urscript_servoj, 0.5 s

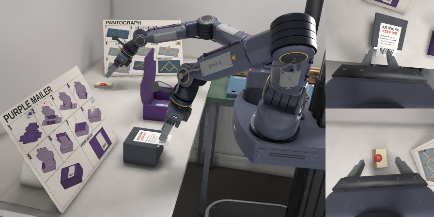R joints 41 69 57 57 -82 40 11, 746 -382 79, 64 2 -77, 4 -100 0, 92. L joints 67 30 68 126 -69 39 43, 417 254 120, 34 -14 -93, -4 -99 13, 41. Torso joints 455. Base. Camera 332 1276 677, 8 -90 -42, -99 -11 4
servoj([0.7162, 1.2090, 1.0025, 0.9876, -1.4236, 0.6969, 0.1870]) # right
rq_move(42) # right
servoj([1.1684, 0.5322, 1.1845, 2.1912, -1.2004, 0.6856, 0.7438]) # left
rq_move(161) # left
set_torso([0.455])
set_base([0.000, 0.000, 0.0000])

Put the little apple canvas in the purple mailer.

servoj([0.6824, 1.2926, 1.0289, 0.8911, -1.4684, 0.6985, 0.1620]) # right
servoj([1.1656, 0.5345, 1.1809, 2.1903, -1.2032, 0.6855, 0.7452]) # left
set_base([0.000, 0.000, 0.0001])
